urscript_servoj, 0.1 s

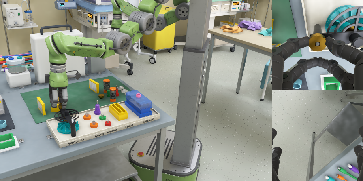R joints 0 -28 76 67 114 155 24, 443 -193 118, 0 0 -100, 1 100 0, 126, tips 18 -74 147, 18 74 147, -18 74 147, -18 -74 147. L joints 65 34 21 52 137 127 24, 327 719 95, 6 6 -100, -70 72 0, 19, tips 19 17 145, 18 -18 146, -18 -4 141, -18 5 141. Torso joints 701. Base. Camera -282 1585 650, 28 -86 -43, -95 -32 3
servoj([-0.0064, -0.4857, 1.3295, 1.1705, 1.9839, 2.7115, 0.4269]) # right
rq_move(0) # right
set_thumb([0.018, -0.074, 0.147]) # right
set_index([0.018, 0.074, 0.147]) # right
set_middle([-0.018, 0.074, 0.147]) # right
set_ring([-0.018, -0.074, 0.147]) # right
servoj([1.1431, 0.5885, 0.3649, 0.9006, 2.3909, 2.2111, 0.4207]) # left
rq_move(217) # left
set_thumb([0.019, 0.017, 0.145]) # left
set_index([0.018, -0.018, 0.146]) # left
set_middle([-0.018, -0.004, 0.141]) # left
set_ring([-0.018, 0.005, 0.141]) # left
set_torso([0.701])
set_base([0.000, 0.000, 0.0000])

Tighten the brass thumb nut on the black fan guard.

servoj([-0.0046, -0.4856, 1.3284, 1.1712, 1.9853, 2.7106, 0.4262]) # right
servoj([1.1457, 0.5727, 0.4235, 0.8428, 2.4156, 2.2301, -0.0900]) # left
rq_move(247) # left
set_thumb([0.018, -0.015, 0.128]) # left
set_index([0.018, 0.027, 0.116]) # left
set_middle([-0.018, 0.026, 0.119]) # left
set_ring([-0.018, -0.025, 0.119]) # left
set_base([0.000, 0.000, -0.0002])
